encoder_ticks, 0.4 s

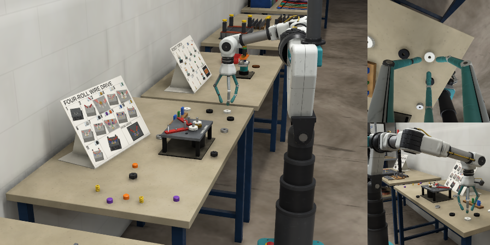R joints 86 105 -100 92 -89 74 8, 302 -633 62, 0 0 -100, -93 36 0, 46, tips 0 -29 199, 25 15 199, -25 15 199. Torso joints 365. Base. Camera 264 1995 927, 9 -93 -35, -100 -10 -1
3023,3241,907,3093,1034,2889,2141,46,0,-29,199,25,15,199,-25,15,199,365,0,0,2048

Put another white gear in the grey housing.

3003,3226,866,3067,1042,2824,2148,46,0,-29,199,26,15,199,-25,14,199,365,0,0,2048
